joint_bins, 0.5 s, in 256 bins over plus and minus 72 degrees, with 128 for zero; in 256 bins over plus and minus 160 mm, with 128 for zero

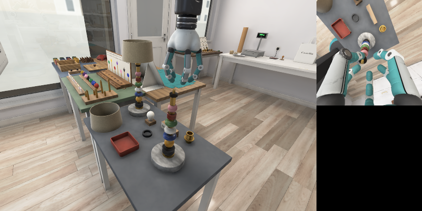R joints -7 34 102 0 44 89, 598 65 372, 0 0 -100, 13 -99 0, 46, tips 0 -31 146, 29 -9 146, 18 25 146, -18 26 146, -30 -10 146. Torso joints 850. Base. Camera 241 -292 528, 53 71 -48, 81 -58 4

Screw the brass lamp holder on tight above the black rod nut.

127 158 89 128 138 48 75 128 128 128 128 128 128 128 128 128 128 128 128 128 128 128 128 128 128 128
